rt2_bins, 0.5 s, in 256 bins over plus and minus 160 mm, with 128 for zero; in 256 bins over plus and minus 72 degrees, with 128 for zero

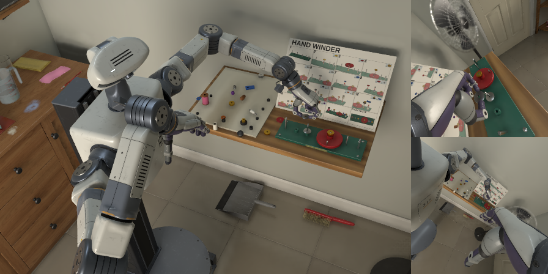R 300 -118 458, -1 0 -100, 18 98 0, 96, tips 15 -12 123, 21 106 124, 4 106 125, -13 107 122, -28 104 102. L 524 472 90, 2 -9 -100, -99 10 -3, 13, tips 17 -26 106, 17 -65 108, 6 -44 67, -10 -42 60, -22 -41 54. Base. Camera 680 -744 1186, -32 64 -70, 93 36 -9

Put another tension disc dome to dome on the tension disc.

0 128 128 128 128 128 128 0 128 128 128 128 128 128 128 128 128 128 128 128 128 128 128 134 123 118 128 128 128 225 128 128 128 128 128 128 128 128 128 128 128 128 128 128 128 128 128 128
